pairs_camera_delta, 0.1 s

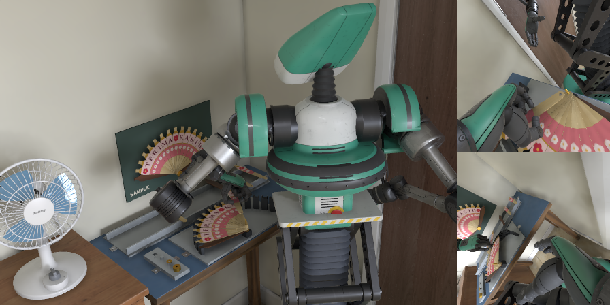R 363 179 1722, -94 35 -6, -2 12 99, 96, tips 15 -12 123, 21 106 124, 4 106 125, -13 107 122, -28 104 102. L 29 185 1821, 6 91 41, -98 13 -15, 9, tips 18 -29 106, 18 -63 108, 7 -43 68, -10 -41 61, -21 -40 55. Base. Camera 1015, -6 -91 -42

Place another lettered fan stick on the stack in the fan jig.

R: position x=+0 y=+0 z=+0 rotation rx=+0.0 ry=+0.0 rz=-0.1 index index_x=+0 index_y=+0 index_z=+0 ring ring_x=+0 ring_y=+0 ring_z=+0 | L: position x=+25 y=+5 z=-7 rotation rx=+0.1 ry=+3.6 rz=+1.4 grip=-3 thumb thumb_x=-1 thumb_y=-1 thumb_z=-1 index index_x=+0 index_y=+3 index_z=-2 middle middle_x=+0 middle_y=+0 middle_z=+1 ring ring_x=+0 ring_y=+0 ring_z=+0 little little_x=+0 little_y=+1 little_z=+0 | base forward=+0 left=+0 turn_left=+0.0
